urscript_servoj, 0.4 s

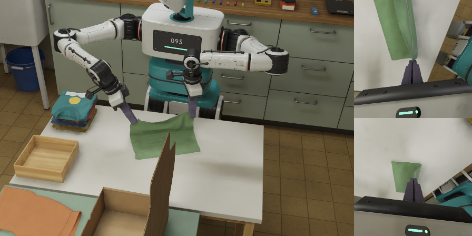R joints 96 38 -90 91 118 -82 118, 447 -90 114, -21 38 -90, -90 -43 3, 2. L joints 106 36 -95 119 108 -90 20, 339 120 112, -8 4 -100, -89 -46 6, 2. Torso joints 282. Base. Camera 1808 392 1184, -79 -18 -59, -25 97 3
servoj([1.6672, 0.6620, -1.5772, 1.5943, 2.0509, -1.4369, 2.0538]) # right
rq_move(251) # right
servoj([1.8574, 0.6222, -1.6618, 2.0832, 1.8881, -1.5724, 0.3446]) # left
rq_move(251) # left
set_torso([0.282])
set_base([0.000, 0.000, 0.0000])

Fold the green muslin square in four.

servoj([1.6351, 0.5294, -1.5914, 1.3864, 2.0506, -1.4718, 2.0277]) # right
rq_move(255) # right
servoj([1.7789, 0.6575, -1.6768, 1.9104, 1.9074, -1.5959, 0.1464]) # left
rq_move(252) # left
set_base([0.000, 0.000, -0.0002])
